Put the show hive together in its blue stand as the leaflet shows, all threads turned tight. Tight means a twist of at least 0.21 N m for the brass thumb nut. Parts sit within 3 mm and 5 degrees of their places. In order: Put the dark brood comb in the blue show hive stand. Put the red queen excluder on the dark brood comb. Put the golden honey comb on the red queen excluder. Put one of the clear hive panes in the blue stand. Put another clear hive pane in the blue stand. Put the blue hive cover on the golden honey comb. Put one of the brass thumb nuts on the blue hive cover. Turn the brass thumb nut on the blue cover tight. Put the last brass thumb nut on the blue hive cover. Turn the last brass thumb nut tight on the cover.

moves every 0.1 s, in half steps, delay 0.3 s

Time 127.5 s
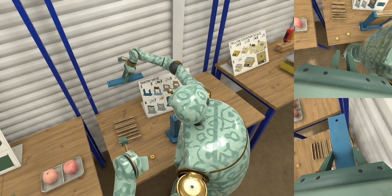C545 R443711516451585484469500595057e533681500 L475678339496588548600501508020e470674254

B452473443
B452473442
B453473442
B454474444
B457475448
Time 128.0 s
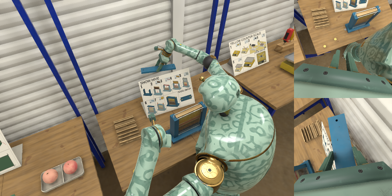C545 R506711542448585495489500599057e589681508 L501678363506588548599501487020e477674280

B460477452
B464479456
B469482462
B475485469
B481488476
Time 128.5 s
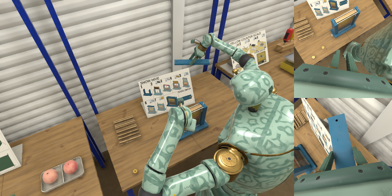C545 R575711555448585506511500599057e654681503 L531678381516588545594501466020e492673308

B487492484
B493496492
hold
hold
hold
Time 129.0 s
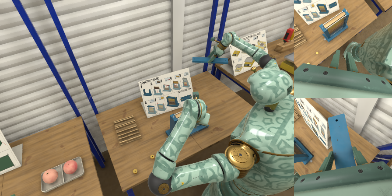C545 R601711556449585510519500598057e675681498 L543678386519588544591501459020e498673316

hold
hold
hold
R498498494
R488498474500496500500
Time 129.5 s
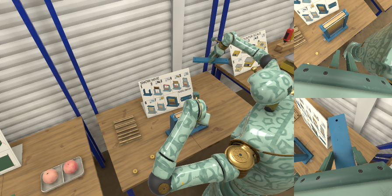C545 R601711556449585510519500598057e676681497 L543678386519588544591501458020e498673316

R475500450500490500500
R462500427500488500500
R455500412500486500500
R450502405500482500500
R450502405498482501500
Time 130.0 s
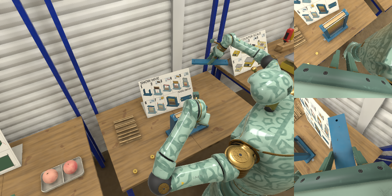C545 R597711549448585508515500599057e677681497 L543678386519588544591501458020e498673316

R450500405498484501500
R452500405498484501500
R451502403499482498500
R449502404499482498500
R450502405498484501500
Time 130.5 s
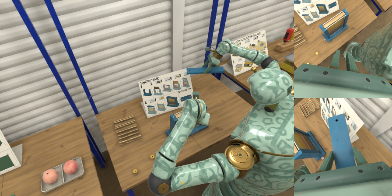C545 R583712523448585501500499600057e678683497 L543678386519588544591501458020e498673316

R450502405498484501500
R450500405500482500500
R451500407500482500500
R453502407498484501500
R452502405498484501500
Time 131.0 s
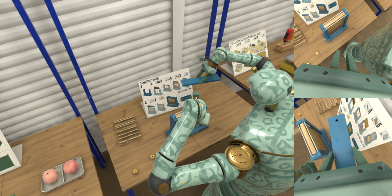C545 R570713497449585492484500599057e670685498 L543678386519588544591501458020e498673316

R452500405500484500500
R453500407500484500500
R453500407501484502500
R454502410501484502500
R461508423500486500500
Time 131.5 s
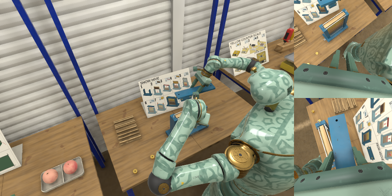C545 R557713471451586484469500595057e653686498 L543678386519588544591501458020e498673316

R468516437498490501500
R482526462498494501500
R493530486
R499520498
R502506499
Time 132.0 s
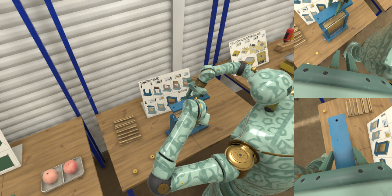C545 R546716450453585478458500591057e636687495 L543678386519588544591501458020e498673316

hold
hold
hold
hold
R502500499
R504500499
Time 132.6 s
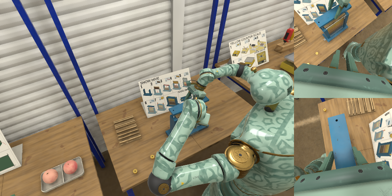C545 R545720449453585477457501590057e635690494 L543678386519588544591501458020e498673316

hold
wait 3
R502502495500498500500
R501504491
R501506491501498502500
R502506493
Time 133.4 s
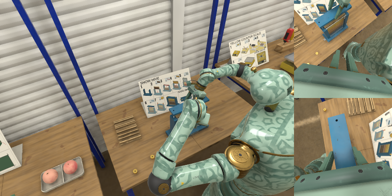C545 R546720449453585477457501590057e635690494 L543678386519588544591501458020e498673316

R501508497500498500500
R502510499
R502510499
R502508499
R500508500
